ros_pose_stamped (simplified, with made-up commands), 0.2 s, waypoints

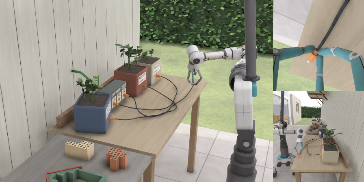R 375 -657 866, -4 -37 -93, 97 -23 5, 7, tips 0 -14 199, 2 4 198, -7 8 198. Base. Camera 123 1872 1871, 24 -89 -39, -96 -27 1
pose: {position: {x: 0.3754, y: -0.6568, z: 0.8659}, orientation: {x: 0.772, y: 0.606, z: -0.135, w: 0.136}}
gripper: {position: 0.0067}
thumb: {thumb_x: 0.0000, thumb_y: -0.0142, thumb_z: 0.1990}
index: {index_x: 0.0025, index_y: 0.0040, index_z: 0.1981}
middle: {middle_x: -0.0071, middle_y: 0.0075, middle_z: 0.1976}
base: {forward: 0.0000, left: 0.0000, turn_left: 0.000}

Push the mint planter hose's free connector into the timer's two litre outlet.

pose: {position: {x: 0.3955, y: -0.6291, z: 0.9026}, orientation: {x: 0.709, y: 0.679, z: -0.120, w: 0.148}}
gripper: {position: 0.0000}
thumb: {thumb_x: 0.0000, thumb_y: -0.0022, thumb_z: 0.1951}
index: {index_x: -0.0077, index_y: -0.0047, index_z: 0.1931}
middle: {middle_x: 0.0016, middle_y: -0.0010, middle_z: 0.1938}
base: {forward: 0.0001, left: 0.0002, turn_left: 0.000}
